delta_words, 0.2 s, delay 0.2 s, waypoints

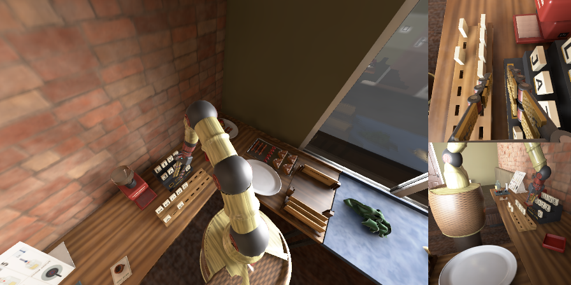R -249 897 466, -38 80 -46, -77 0 64, 29. Base. Camera 1046, 0 76 65, 100 0 0

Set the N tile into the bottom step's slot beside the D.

R left 36 down 3 near 93 ccw 1 tipright 1 B501500500
